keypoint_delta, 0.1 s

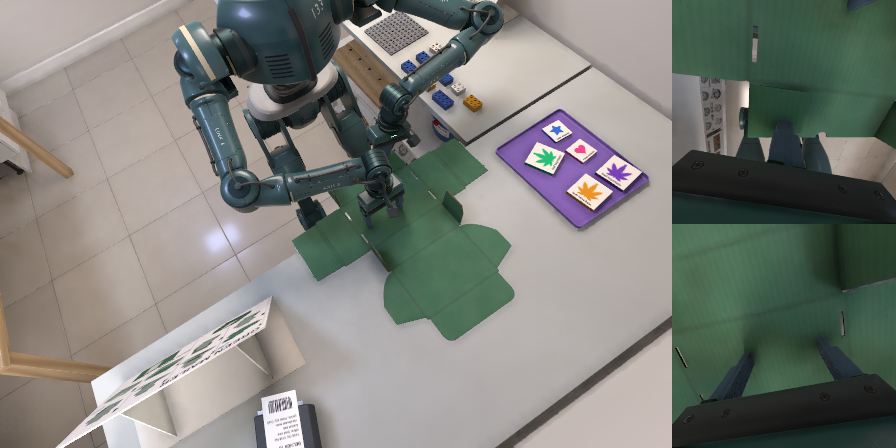R -6 949 483, 6 99 -9, -84 0 -54, 87. L 2 945 665, -18 98 -12, -87 -21 -45, 0. Base. Camera 1765, -13 89 44, 99 14 0

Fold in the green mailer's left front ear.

R499515501503500503495499500 L478491505519506510523502499 B500500500
